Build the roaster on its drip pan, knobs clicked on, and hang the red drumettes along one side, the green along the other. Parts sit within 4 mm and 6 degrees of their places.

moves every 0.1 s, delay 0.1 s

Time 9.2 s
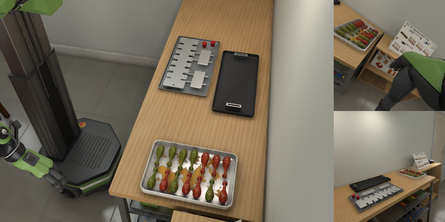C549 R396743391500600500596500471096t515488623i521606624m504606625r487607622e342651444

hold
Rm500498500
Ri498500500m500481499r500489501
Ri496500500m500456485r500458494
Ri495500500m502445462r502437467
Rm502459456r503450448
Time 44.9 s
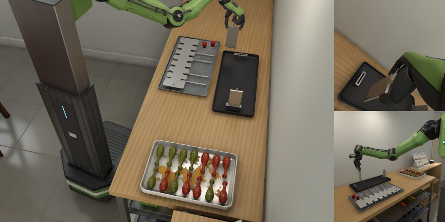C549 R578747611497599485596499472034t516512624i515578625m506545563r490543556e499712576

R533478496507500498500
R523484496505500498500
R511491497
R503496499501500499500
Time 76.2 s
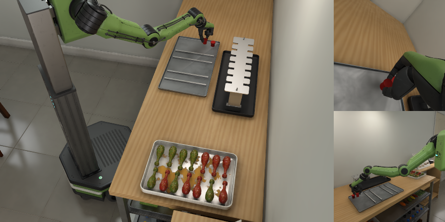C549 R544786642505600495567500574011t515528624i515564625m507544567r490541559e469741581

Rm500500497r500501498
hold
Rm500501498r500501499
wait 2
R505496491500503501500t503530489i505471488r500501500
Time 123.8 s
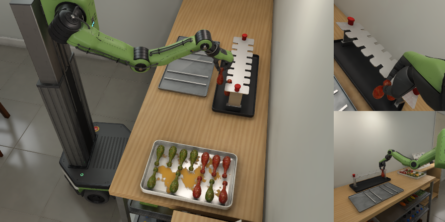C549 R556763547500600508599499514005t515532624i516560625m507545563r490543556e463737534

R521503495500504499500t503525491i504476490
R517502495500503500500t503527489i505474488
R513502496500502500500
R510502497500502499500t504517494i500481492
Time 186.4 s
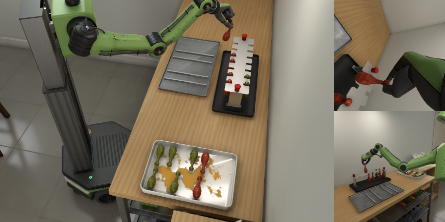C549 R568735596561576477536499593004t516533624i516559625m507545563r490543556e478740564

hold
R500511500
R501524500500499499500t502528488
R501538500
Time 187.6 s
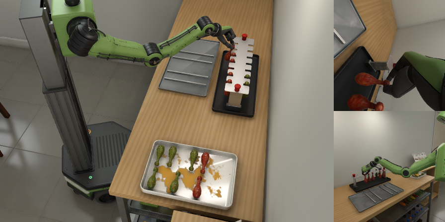C549 R575766595562574475539500592004t515533624i516559625m507545563r490543556e474750560

Rt500499500i499501500
Rt501498500i498502500
R499500501t501497500i499502500
Rt500496499i499503499
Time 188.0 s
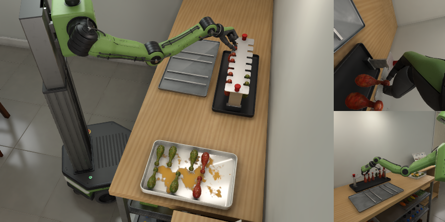C549 R577766594561574474539500592008t515531625i516562626m507545563r490543556e475749560

Rt500492500i499508500m500499505r500498504
Rt500494500i499507500m500499504r500499505
Rm499499507r500499505
Rm499500506r500499505
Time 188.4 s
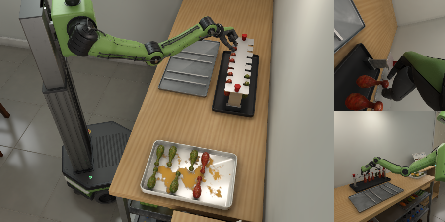C549 R576766594562574474539500592018t515524624i515569626m507544566r490542560e475749560

Rm500500503r500499505
Rm500500502r500499504
Rm500500502
hold
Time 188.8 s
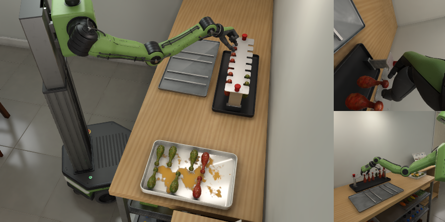C549 R576766594561575474539500592019t515523624i515570626m506543571r490541565e475749560

Rm500500502
Rm500501502
hold
R500496500
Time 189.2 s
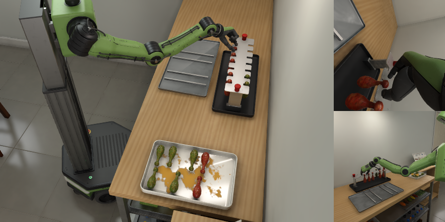C549 R576766594561575474539500592019t515523624i515570626m506543573r490540566e475749560

R500486500
R500476500
R500473500
R500477500
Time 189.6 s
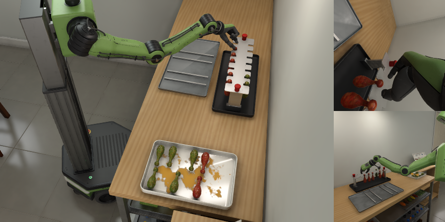C549 R577761594561575474539500592019t515523624i515570626m506544574r490540566e476747560

R500488500
hold
hold
R500500500 B500500498
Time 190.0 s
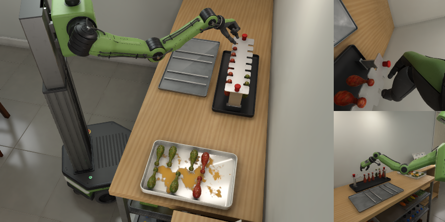C549 R577755594561575474539500592019t515523624i515570626m506544574r490540566e477745560

B500500491
B500500479
R500500499 B500500465
R500500498 B500500453
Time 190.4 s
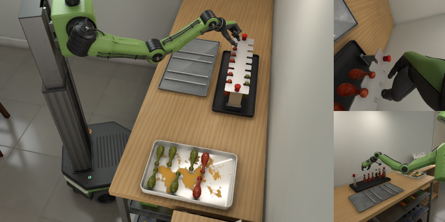C549 R577755587560575472543500590019t515523624i515570626m506544574r490540566e477745558

R500500498 B500500443
B500500435
R499500499 B500500428
B500500424
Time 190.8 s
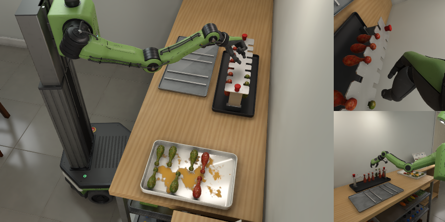C549 R577755546553574460560500580019t515523624i515570626m506544574r490540566e473745537

B500500423
R500499500 B500500424
B500500426
B500500431
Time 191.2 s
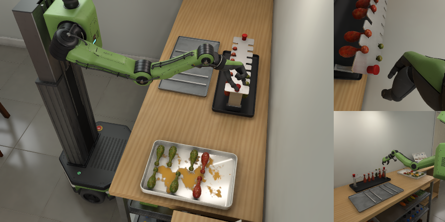C549 R567755502543575449577500564019t515523624i515570626m506544574r490540566e464745517

B500500438
B500500448
R501500501 B500500458
B500500470
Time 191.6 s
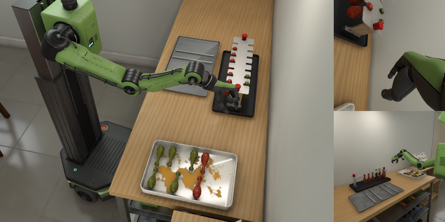C549 R556754475535575443585500552019t515523624i515570626m506544574r490540566e457745506

B500500482
R500500501
R501500501
R501500501
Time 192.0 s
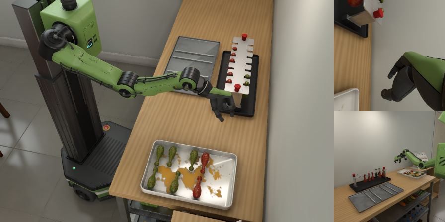C549 R551755467532575442588500548019t515523624i515570626m506544574r490540566e453745502

hold
hold
R492503493502503501500t500502500i500496500
R482508486505507502500t500504499i500495499
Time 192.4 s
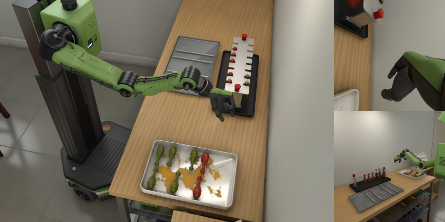C549 R552755467532575442588500548019t515523624i515570626m506544574r490540566e453745502

R470513477508511503500t501513498i502487497m500500498r500500498
R460516471509515504500t500503499i500496499m500499500r500499500
R452519469510517505500t501510498i502489497m500500498r500500499
R447520470510518506500t500495501i499506501m500500501r500500501
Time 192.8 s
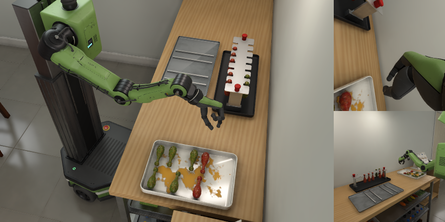C549 R537761457518583447595499531006t515531623i516561624m506543573r490540565e448751498

R444521472510519506500i499507502
R443521475509520505500r500500501
R441522479508520505500
R440522483507520505500
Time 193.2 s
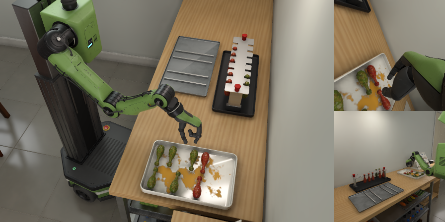C549 R513770447498590457600504504013t515527624i515567626m506544574r490540566e437762491

R442521487506519505500
R447519490505517504500
R458515493503514503500
R470511496502510503500
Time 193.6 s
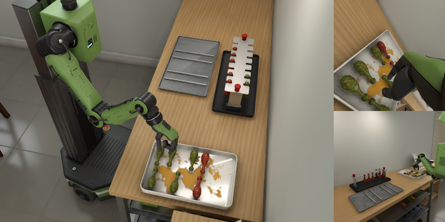C549 R489779443483593467597510478014t515527624i515567626m506544574r490540566e422772486

R484506498501505502500
hold
hold
hold
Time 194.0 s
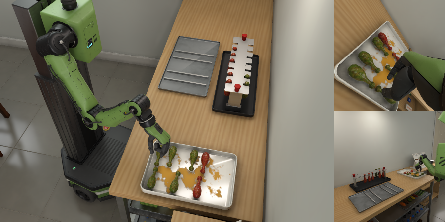C549 R483781442479593469595512472014t515527624i515567626m506544574r490540566e416775484

R500511499
R499523499500500499500
R499533500
R499534500
